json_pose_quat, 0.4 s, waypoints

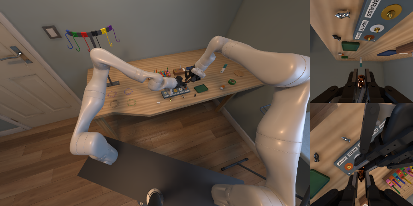R 690 -41 157, 13 31 -94, 6 95 32, 13. L 670 -17 127, 66 -55 -50, 64 77 0, 13. Camera 14 21 717, 57 17 -81, 29 -96 0
{"right": {"position": [0.690, -0.041, 0.157], "rotation": [0.058, 0.041, 0.985, 0.158], "gripper": 0.013}, "left": {"position": [0.670, -0.017, 0.127], "rotation": [0.470, 0.297, 0.814, -0.169], "gripper": 0.013}}

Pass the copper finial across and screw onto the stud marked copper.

{"right": {"gripper": 0.000}, "left": {"rotation": [0.470, 0.298, 0.813, -0.170], "gripper": 0.029}}
